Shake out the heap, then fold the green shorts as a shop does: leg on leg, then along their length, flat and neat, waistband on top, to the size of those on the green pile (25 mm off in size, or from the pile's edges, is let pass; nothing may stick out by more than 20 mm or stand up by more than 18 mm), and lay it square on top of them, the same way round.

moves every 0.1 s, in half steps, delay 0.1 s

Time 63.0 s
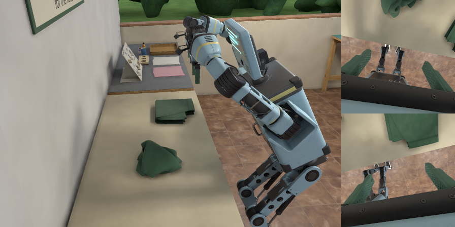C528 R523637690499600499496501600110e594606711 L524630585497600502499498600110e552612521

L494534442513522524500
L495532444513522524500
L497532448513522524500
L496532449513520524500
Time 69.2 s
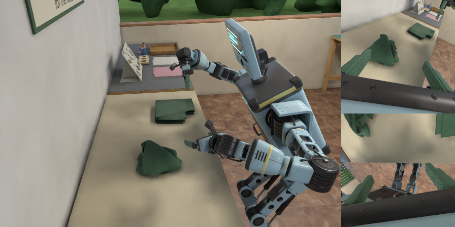C528 R516676666510584447498554584110e569670726 L520669516455534583588500547110e616663444

R439552404506472508500e422498437
R445556404505468510500e430500434
R452558408506468511500e437500433
R456558412509468514500e443492432
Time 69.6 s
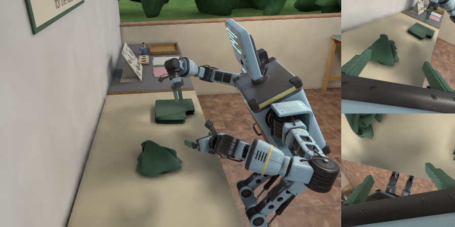C528 R502687645517587454478549584110e551670711 L520669516455534583588500547110e616663444

R462560415512468514500e448494429
R468554420512468514500e455492431 L501498499
R472552427512468514500e463488435
R477552434513470515500e468488437
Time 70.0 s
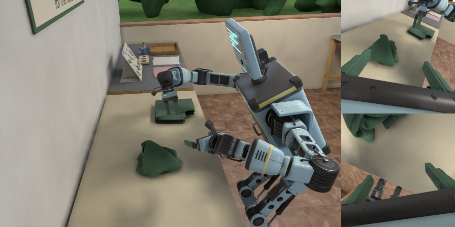C528 R494699626518592466454539580110e539668695 L520669516455534583588500547110e616663444

R478544441513472515500e471492434
R479540447513472515500e475490436
R483538454513474515500e480488443
R486532459513476515500e484488450
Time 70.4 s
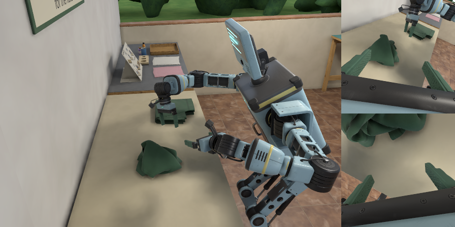C528 R489709612514597479434525571110e532665681 L520669516455534583588500547110e616662444

R486526465513478512500e489488454
R485520469512480511500e492488456
R488520475512482511500e492490459
R489516479510484510500e496492469
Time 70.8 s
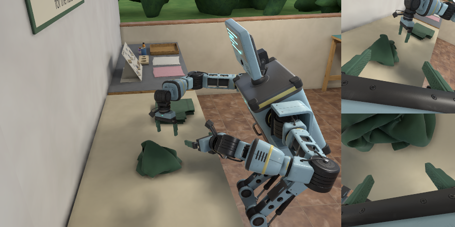C528 R486716604507599491421511560110e529663670 L520669516455534583588500547110e616663444

R491512483509488508500e496494472
R491508486507490507500e498494476
R493508490504492504500e500498486
R497504494503494503500e498500490
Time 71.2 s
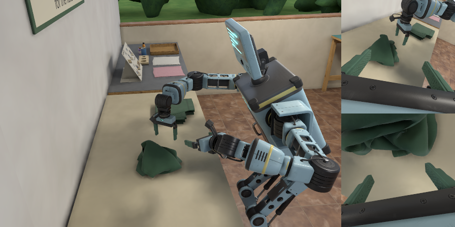C528 R483719600502600499414502552110e528661663 L520669516455534583588500547110e616663444

R500500497e501494499
Re501498501
hold
R500502500
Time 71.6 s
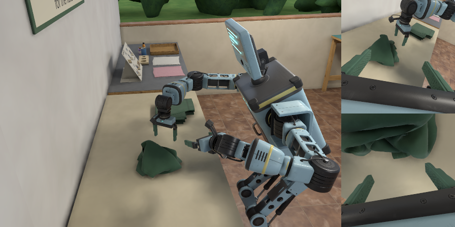C528 R483719599500600500413500549110e528661662 L520669516455534583588500547110e616663444

hold
R499506499500500500485
R497518497
R497528497500500500474
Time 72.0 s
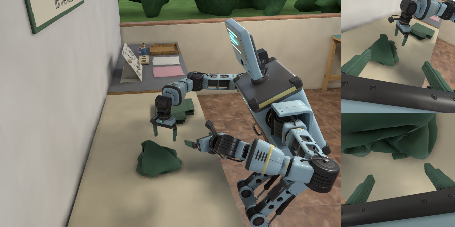C528 R483720599500600500413500549099e528662661 L520669516455534583588500547110e616663444

R496532496
R496532496500500500484
R496530496
R496530496500500500484
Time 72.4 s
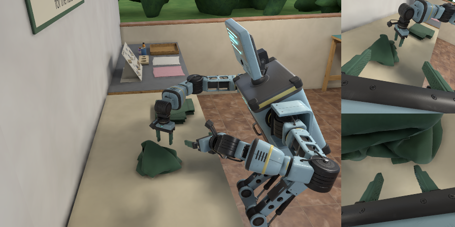C528 R482727598501600500413500549065e528665660 L520669516455534583588500547110e616663444

R496530496
R497530497e500510492
R499526499
R500520497
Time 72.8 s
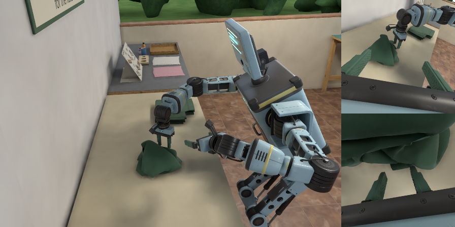C528 R481733597501600500413500549050e528669658 L520669516455534583588500547110e616663444

R500520497
R499520499
R500522500
R500520500
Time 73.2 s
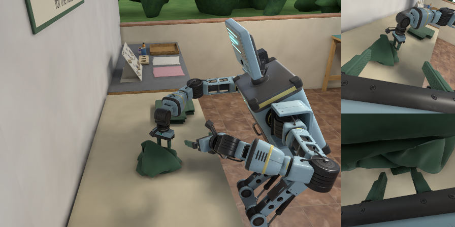C528 R481738597500600500413500549050e528671657 L520669516455534583588500547110e616663444

R499512499
R500508500
R500508500
R500508500
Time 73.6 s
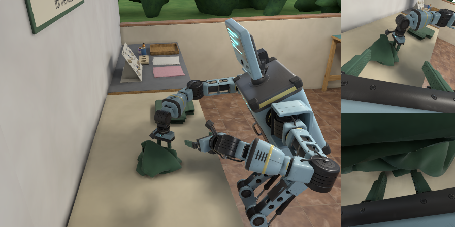C528 R481740597500600500413500549050e528673656 L521669516455534583588500547110e616663444

R500508500500500500500
hold
hold
R501508501499500499493
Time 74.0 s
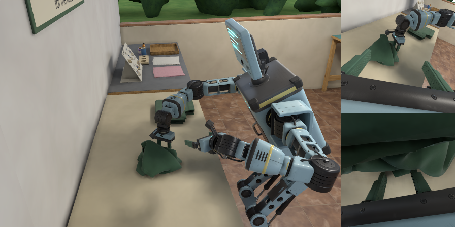C528 R481740597499600500413499550050e528673656 L521669516455534583588500547110e616663444

hold
hold
hold
R501506499500500497494
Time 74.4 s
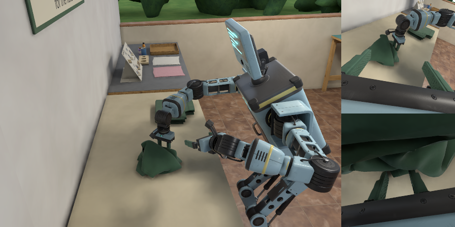C528 R481740597499600500413499550043e528673657 L521669516455534583588500547110e616663444

hold
hold
R503506500500500497494
hold
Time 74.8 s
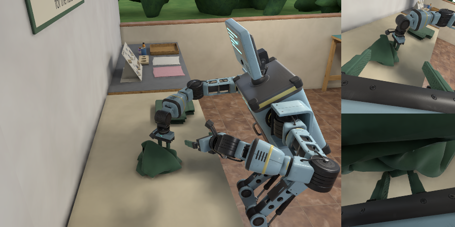C528 R481740597499600500413499550032e528673657 L521669516455534583588500547110e616663444

R504506498499500499497
hold
hold
R503506500500500497495
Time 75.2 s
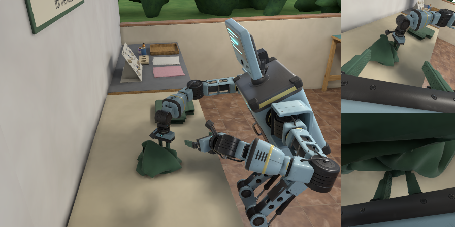C528 R481740597499600500413499550029e528673657 L521669516455534583588500547110e616663444

hold
hold
R503506500501500499493
hold
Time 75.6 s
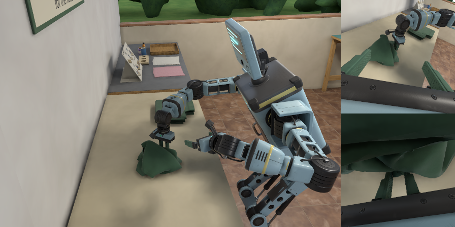C528 R481740597499600500413500550018e528673657 L521669516455534583588500547110e616663444

hold
R500506500499500499493
hold
hold
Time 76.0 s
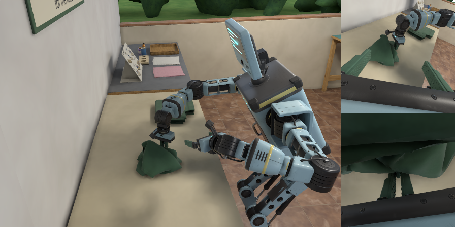C528 R481740597499600500413499550011e528673657 L521669516455534583588500547110e616663444

R503506500501500499496
hold
hold
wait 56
R503490500
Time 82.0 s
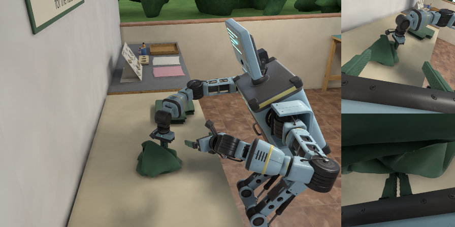C528 R481740597499600500413499550007e528673656 L521669516455534583588500547110e616663444

R504474501
R501464501499500499495
R503460500e497474506
R503460500
